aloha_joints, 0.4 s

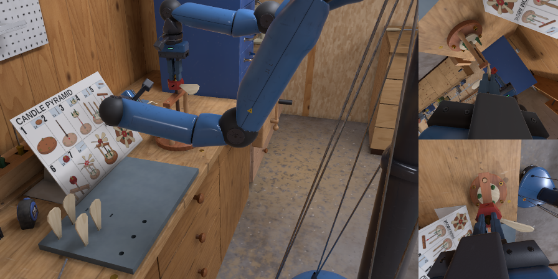R joints -26 59 41 0 -99 89, 662 73 252, 1 1 -100, -89 -46 -1, 14. L joints 30 17 83 70 -93 51, 588 270 228, 49 -80 -35, 69 11 71, 3. Torso joints 836. Base. Camera -293 913 692, 60 -63 -48, -73 -68 -3
[0.528, 0.304, 1.448, 1.218, -1.617, 0.882, 0.03, -0.459, 1.022, 0.707, 0.005, -1.720, 1.557, 0.15, 0.836, 0.000, 0.000, 0.000]

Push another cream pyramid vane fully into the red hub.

[0.439, 0.313, 1.337, 1.422, -1.572, 0.694, 0.00, -0.459, 1.023, 0.705, 0.005, -1.719, 1.557, 0.00, 0.836, 0.000, 0.000, 0.000]
